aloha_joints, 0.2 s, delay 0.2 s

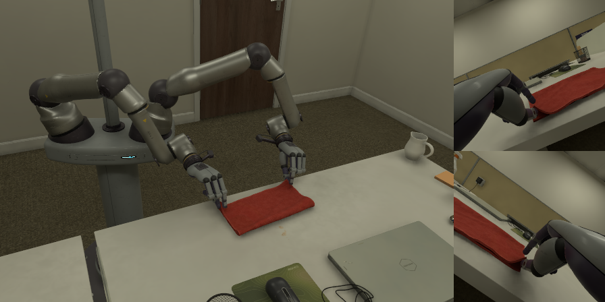R joints -57 83 91 -143 61 159, 428 403 33, 53 31 -79, 71 36 61, 0, tips 17 38 137, 24 65 139, 6 34 89, -11 29 81. L joints 83 39 95 97 68 -141, 312 657 33, 64 -4 -77, -74 -31 -60, 0, tips 17 -38 137, 24 -65 138, 6 -34 89, -11 -30 83. Camera 1313 318 778, -85 9 -53, 9 100 4
[1.450, 0.688, 1.660, 1.693, 1.188, -2.454, 0.00, 0.017, -0.038, 0.137, 0.024, -0.065, 0.138, 0.006, -0.034, 0.089, -0.011, -0.030, 0.083, -0.997, 1.444, 1.593, -2.498, 1.069, 2.767, 0.00, 0.017, 0.038, 0.137, 0.024, 0.065, 0.139, 0.006, 0.034, 0.089, -0.011, 0.029, 0.081]

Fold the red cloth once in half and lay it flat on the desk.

[1.464, 0.679, 1.669, 1.683, 1.198, -2.453, 0.01, 0.016, -0.034, 0.136, 0.024, -0.068, 0.138, 0.005, -0.036, 0.099, -0.011, -0.031, 0.088, -1.003, 1.427, 1.625, -2.498, 1.083, 2.778, 0.01, 0.016, 0.035, 0.137, 0.024, 0.068, 0.138, 0.005, 0.036, 0.098, -0.011, 0.030, 0.089]
